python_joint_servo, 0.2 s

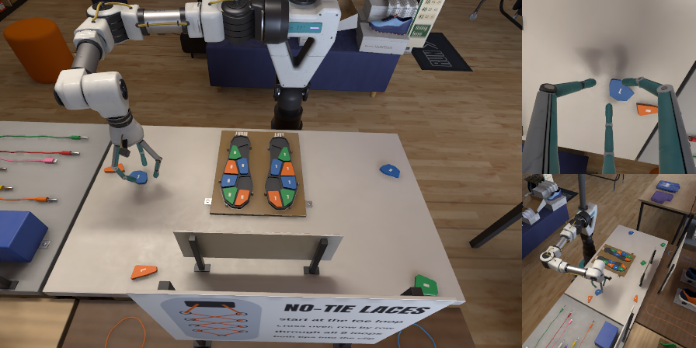R joints 85 89 -79 101 -90 90 -62, 426 -488 39, 0 1 -100, -28 -96 -1, 59, tips 0 -36 199, 31 18 200, -31 18 199. Torso joints 292. Base. Camera 992 -161 733, -63 3 -78, 1 100 3
arm.servo_j([1.480, 1.559, -1.385, 1.756, -1.571, 1.577, -1.090])
arm.gripper.move(0.059)
arm.move_thumb(0.000, -0.036, 0.199)
arm.move_index(0.031, 0.018, 0.200)
arm.move_middle(-0.031, 0.018, 0.199)
torso.move(0.292)
base.move(0.000, 0.000, 0.000)

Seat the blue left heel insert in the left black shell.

arm.servo_j([1.462, 1.587, -1.388, 1.728, -1.573, 1.555, -0.998])
